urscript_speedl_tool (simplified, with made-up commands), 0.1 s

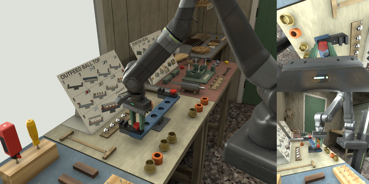R -26 535 790, 0 100 0, -76 0 65, 33. Base. Camera 633, -2 44 90, 100 4 0

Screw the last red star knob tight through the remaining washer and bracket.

speedl(in_tool([0.005, 0.000, 0.001, 0.00, 0.00, 2.04]), a=5)
rq_move(201)
set_base([0.000, 0.000, 0.00])
